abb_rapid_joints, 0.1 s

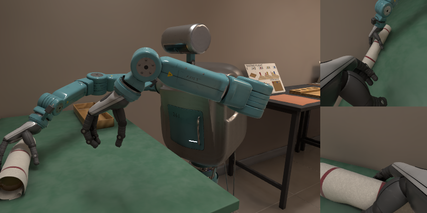R joints 108 23 -104 54 -102 36 -103, 797 -151 27, 22 51 -83, 92 -40 0, 87, tips 15 -3 125, 21 98 126, 4 100 125. L joints 112 32 -77 70 99 -72 -14, 657 138 142, 0 0 -100, -61 79 0, 41, tips 15 -19 124, 21 -75 125, 4 -74 125. Torso joints 173. Base. Camera 949 609 365, -70 -68 -24, -70 72 0
T_ROB_R: MoveAbsJ [108.1,23.3,-104.1,54.4,-101.6,36.1,-102.7], vmax, fine, tool0;
T_ROB_R: g_MoveTo 87.2;
T_ROB_R: Set_thumb [15.3,-3.0,125.2];
T_ROB_R: Set_index [21.1,98.5,125.9];
T_ROB_R: Set_middle [4.0,99.9,125.1];
T_ROB_L: MoveAbsJ [112.2,31.6,-76.6,69.8,98.5,-72.0,-13.7], vmax, fine, tool0;
T_ROB_L: g_MoveTo 40.6;
T_ROB_L: Set_thumb [15.3,-19.0,124.3];
T_ROB_L: Set_index [21.4,-74.8,125.3];
T_ROB_L: Set_middle [3.7,-74.4,125.3];
Set_torso [172.6];
Set_base [0.0,0.0,0.0];

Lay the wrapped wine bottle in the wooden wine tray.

T_ROB_R: MoveAbsJ [107.5,23.3,-104.4,54.5,-102.4,35.4,-101.9], vmax, fine, tool0;
T_ROB_R: g_MoveTo 89.9;
T_ROB_R: Set_thumb [15.4,-5.7,124.2];
T_ROB_R: Set_index [21.1,99.3,125.6];
T_ROB_R: Set_middle [4.1,99.1,125.1];
T_ROB_L: g_MoveTo 40.1;
T_ROB_L: Set_thumb [15.2,-19.3,124.2];
T_ROB_L: Set_index [21.0,-75.5,124.8];
T_ROB_L: Set_middle [3.6,-74.1,124.9];
Set_base [0.0,0.1,0.0];
